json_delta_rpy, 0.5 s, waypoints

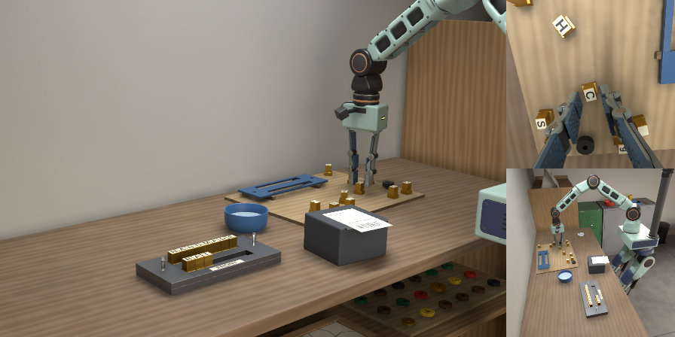R 600 -120 851, 0 0 -100, 97 24 0, 28. Base. Camera -522 1166 1298, 74 -62 -25, -64 -77 2

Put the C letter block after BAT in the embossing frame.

{"arm": {"position": {"x": 0.1, "y": -0.1, "z": -5.4}, "rotation": {"roll": 0.0, "pitch": -0.1, "yaw": 0.0}, "grip": 0.05}, "base": {"forward": -0.2, "left": 0.1, "turn_left": 0.0}}
